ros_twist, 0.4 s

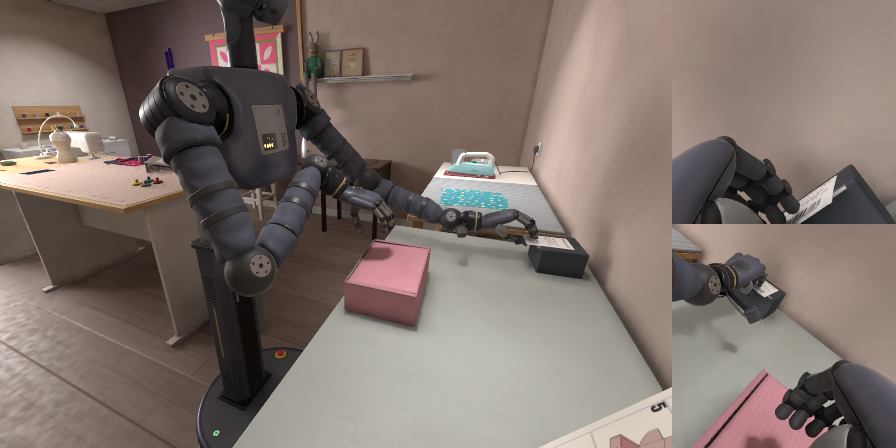R 373 71 1001, 20 17 -97, 95 21 23, 50, tips 15 15 124, 21 79 125, 4 79 126, -12 79 121, -28 82 109. L 771 314 938, 82 5 -57, -57 -3 -82, 14, tips 15 -31 124, 21 -61 125, 4 -58 125, -13 -59 122, -28 -61 110. Base. Camera 602 -665 1316, -39 84 -37, 91 42 -1

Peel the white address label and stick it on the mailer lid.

right_twist: {linear: {x: 0.000, y: 0.000, z: 0.000}, angular: {x: 0.00, y: 0.00, z: 0.00}}
right_gripper: {position: 0.050}
right_thumb: {thumb_x: 0.000, thumb_y: 0.000, thumb_z: 0.000}
right_index: {index_x: 0.000, index_y: 0.000, index_z: 0.000}
right_middle: {middle_x: 0.000, middle_y: 0.000, middle_z: 0.000}
right_ring: {ring_x: 0.000, ring_y: 0.000, ring_z: 0.000}
right_little: {little_x: 0.000, little_y: 0.000, little_z: 0.000}
left_twist: {linear: {x: 0.000, y: 0.000, z: 0.000}, angular: {x: 0.00, y: 0.00, z: 0.00}}
left_gripper: {position: 0.003}
left_thumb: {thumb_x: 0.001, thumb_y: -0.012, thumb_z: 0.000}
left_index: {index_x: 0.000, index_y: 0.015, index_z: 0.000}
left_middle: {middle_x: 0.000, middle_y: 0.001, middle_z: 0.001}
left_ring: {ring_x: 0.000, ring_y: 0.016, ring_z: 0.000}
left_little: {little_x: 0.000, little_y: 0.014, little_z: 0.000}
cmd_vel: {linear: {x: 0.000, y: 0.000}, angular: {z: 0.000}}
